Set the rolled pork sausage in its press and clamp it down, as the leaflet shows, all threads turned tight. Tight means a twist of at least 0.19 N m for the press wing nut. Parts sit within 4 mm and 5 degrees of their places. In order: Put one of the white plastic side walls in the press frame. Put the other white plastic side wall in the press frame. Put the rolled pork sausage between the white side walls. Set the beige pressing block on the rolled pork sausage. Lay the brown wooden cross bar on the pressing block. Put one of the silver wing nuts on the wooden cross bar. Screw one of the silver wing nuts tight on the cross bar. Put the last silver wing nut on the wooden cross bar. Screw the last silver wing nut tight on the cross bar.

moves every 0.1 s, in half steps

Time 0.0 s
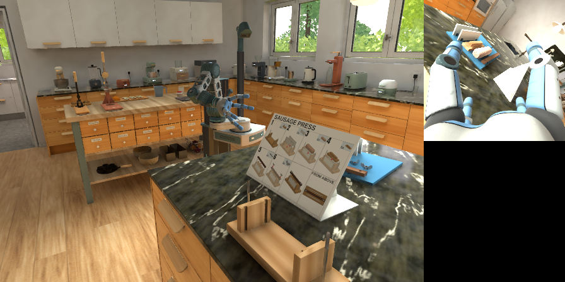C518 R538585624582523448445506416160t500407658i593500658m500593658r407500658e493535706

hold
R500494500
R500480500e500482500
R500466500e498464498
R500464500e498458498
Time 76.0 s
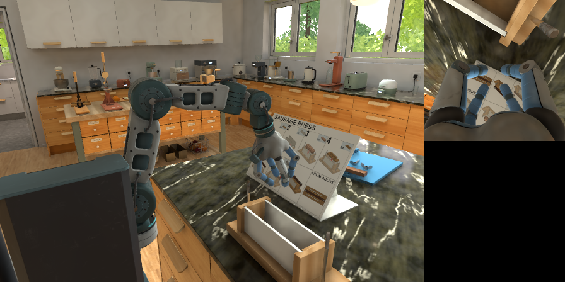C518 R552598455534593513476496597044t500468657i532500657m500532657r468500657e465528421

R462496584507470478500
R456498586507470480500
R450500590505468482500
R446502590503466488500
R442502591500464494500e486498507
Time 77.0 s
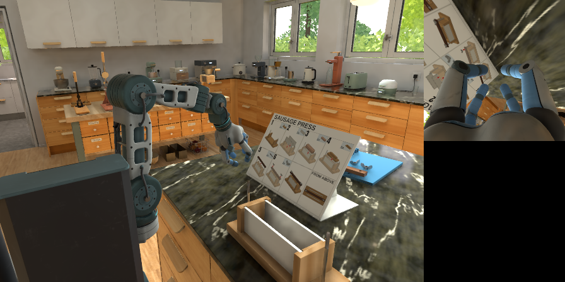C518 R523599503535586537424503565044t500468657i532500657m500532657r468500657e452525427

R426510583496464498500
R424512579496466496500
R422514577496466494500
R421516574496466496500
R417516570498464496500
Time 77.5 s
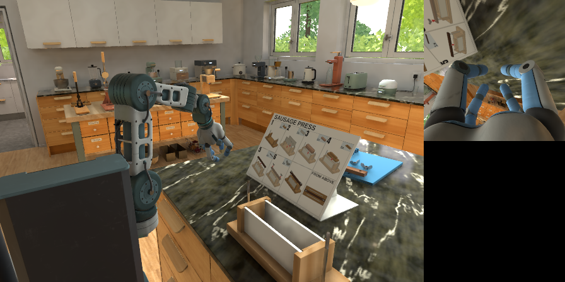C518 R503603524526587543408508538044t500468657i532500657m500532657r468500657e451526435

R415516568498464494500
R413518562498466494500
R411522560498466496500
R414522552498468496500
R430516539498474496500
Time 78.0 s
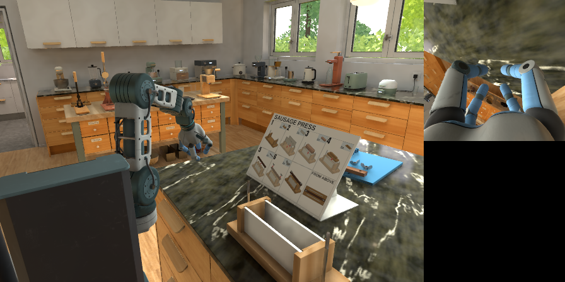C518 R480608539516586548401514509044t500468657i532500657m500532657r468500657e448526444

R451512526498482496500
R475506513
R492502504
hold
hold
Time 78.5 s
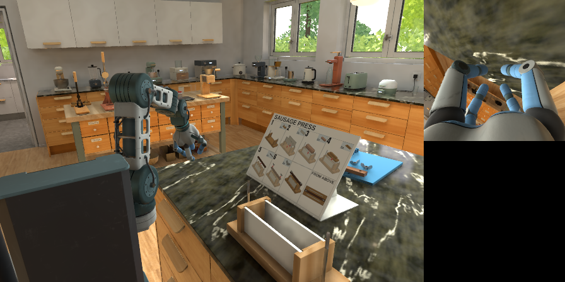C518 R475609542515586548401515503044t500468657i532500657m500532657r468500657e447526446

hold
hold
hold
R502500500
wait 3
B503500501
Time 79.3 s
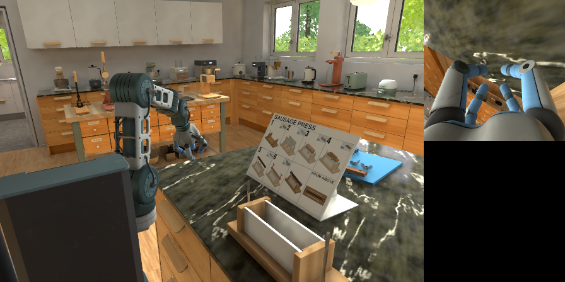C518 R476609542515586548401515503044t500468657i532500657m500532657r468500657e447526446

B511500505
B523500511
B536501516
B546501521
R496502502500498500500 B554501523
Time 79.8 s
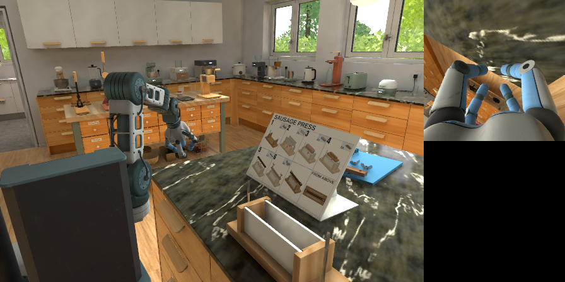C518 R461609557512586549401515498044t500468657i532500657m500532657r468500657e437526460

B560501526
R498500502500500500500 B563502528
R498500502 B564502529
B562502526
B558501524
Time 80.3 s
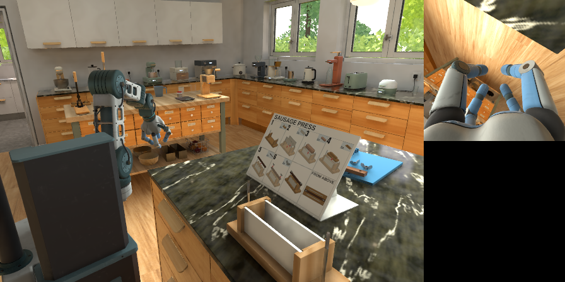C518 R425609589507586550402515488044t500468657i532500657m500532657r468500657e412526490

B550501521
B541501518
R504498498 B530501514
R504498498 B519500507
hold
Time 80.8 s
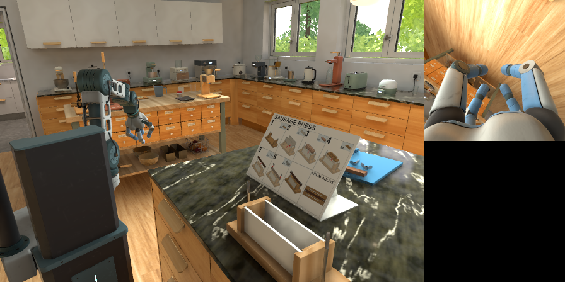C518 R403609606504586550403515482044t500468657i532500657m500532657r468500657e395526506

B504500496
B507500491
B513500485
B519500478
B524499472
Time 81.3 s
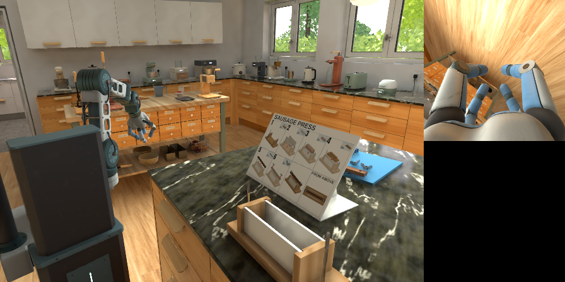C518 R405609608506586550402515486044t500468657i532500657m500532657r468500657e394526509

R500500500 B529499465
B534499461
B538499456
B543498450
R502500500 B547498445
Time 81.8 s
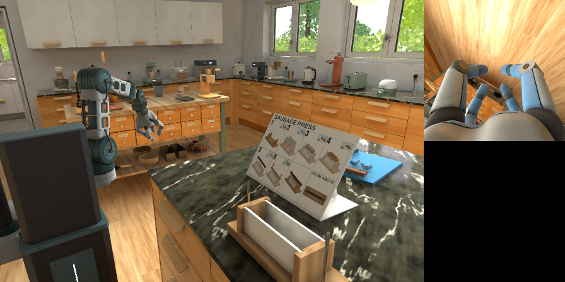C518 R417609616513586549401515501044t500468657i532500657m500532657r468500657e389526520

B551497442
B555497437
B558496433
B561496430
B564495427
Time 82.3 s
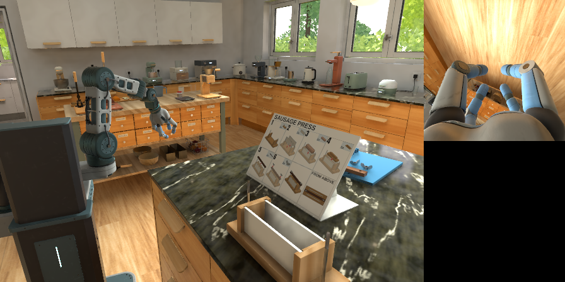C518 R436609625525586544404515525044t500468657i532500657m500532657r468500657e386526538

B567495425
R500500500500502500500 B569495423
B571495422
B572494418
R502502500 B573494417
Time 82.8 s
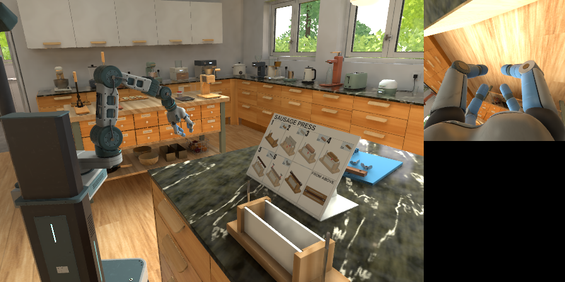C518 R461609630537586534417515553044t500468657i532500657m500532657r468500657e388526562

B574494418
B574494418
B574494417
B573494418
B572494419
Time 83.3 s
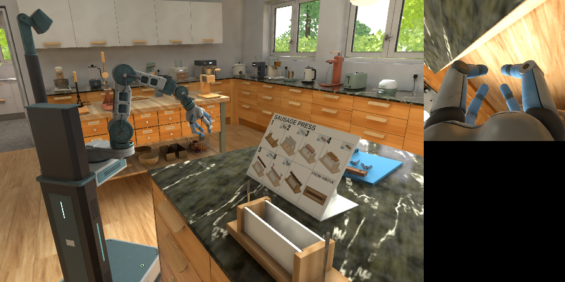C518 R489609626546586521438515577044t500468657i532500657m500532657r468500657e398526585

B571494420
B570494422
B568494425
B566495428
B563495431
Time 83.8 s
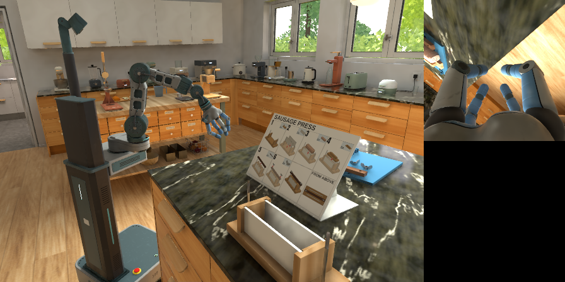C518 R512609615550586506463515592044t500468657i532500657m500532657r468500657e413526603

B560495433
B556496437
B552496443
B549496447
R500500500 B545497452
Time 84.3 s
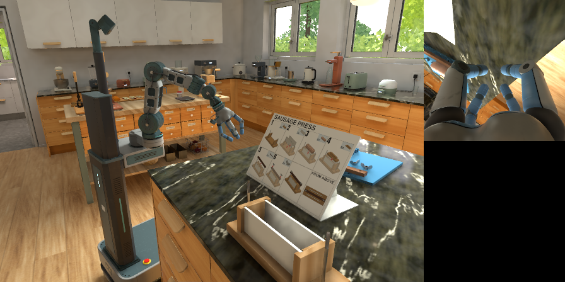C518 R528609600550586494487515598044t500468657i532500657m500532657r468500657e429526613

B541497459
B536498463
B531498469
R500498500500498500500 B527499476
B522499482
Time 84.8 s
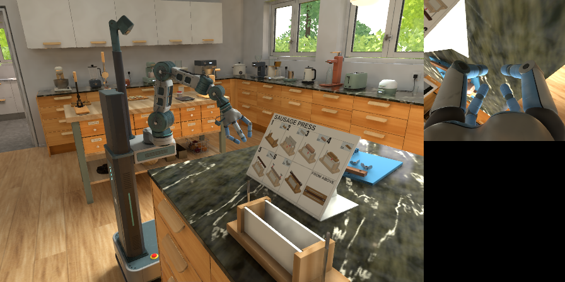C518 R536609589548586486502515599044t500468657i532500657m500532657r468500657e440526617

R500500502 B516499487
R498500502 B511499491
B506499495
B503499498
B507499498
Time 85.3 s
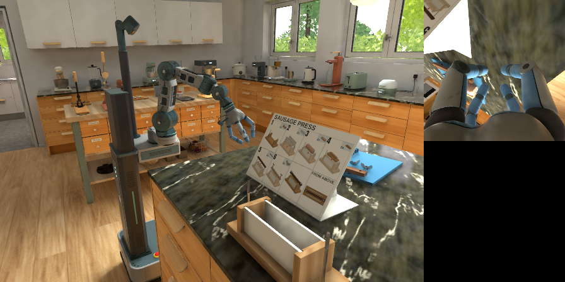C518 R539609588548586485505515599044t500468657i532500657m500532657r468500657e444526619

B516499498
B525499500
B534500505
B542500507
B549501507
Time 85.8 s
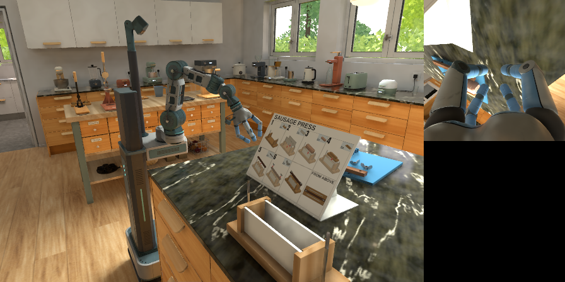C518 R550609592548586484507515599044t500468657i532500657m500532657r468500657e456526625

B555501506
B560501504
B564501502
B567501502
B569502501
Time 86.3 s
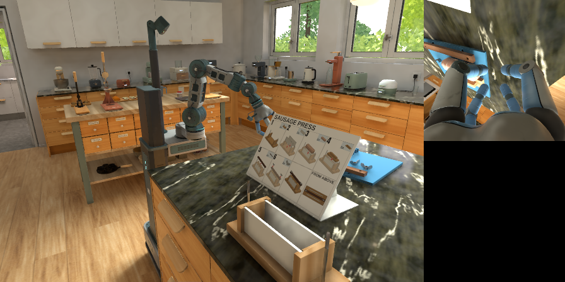C518 R579609608548586484507515599044t500468657i532500657m500532657r468500657e485526641

B569502499
B568502497
B566501495
B563501495
B559501495
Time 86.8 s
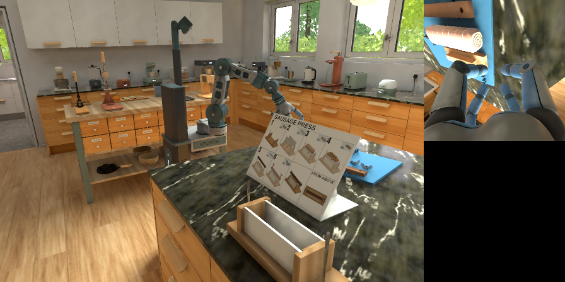C518 R611609625547586483508515599044t500468657i532500657m500532657r468500657e517526658

B553501496
B546501495
B539501495
B531501495
B522501496
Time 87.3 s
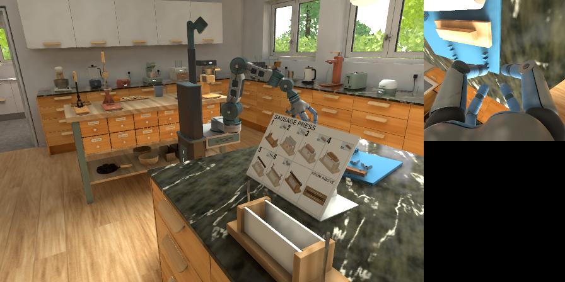C518 R632609635547586483509515598044t500468657i532500657m500532657r468500657e538526669

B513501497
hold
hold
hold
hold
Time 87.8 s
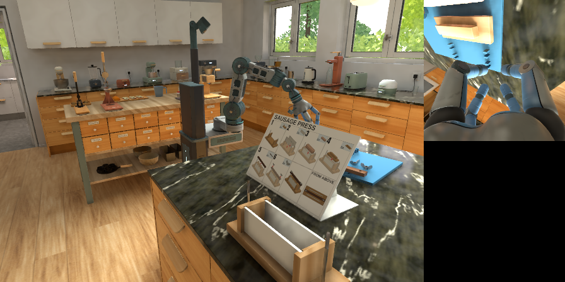C518 R634609635547586482510515598044t500468657i532500657m500532657r468500657e540526671

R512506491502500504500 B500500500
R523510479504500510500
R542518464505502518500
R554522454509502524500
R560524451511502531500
